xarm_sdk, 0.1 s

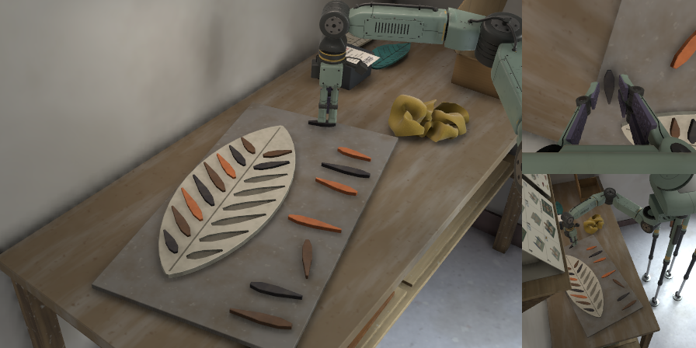R 794 -91 53, 0 0 -100, -60 80 0, 32. Base. Camera -6 1050 917, 53 -59 -61, -74 -67 1
arm.set_servo_cartesian([793.7, -91.0, 53.2, -180.0, 0.2, -143.0])
arm.set_gripper_position(224)
base.move(0.0, 0.0, 0.0)

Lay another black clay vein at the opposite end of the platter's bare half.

arm.set_servo_cartesian([794.4, -90.3, 44.3, -180.0, 0.2, -143.0])
base.move(-0.1, -0.1, 0.0)
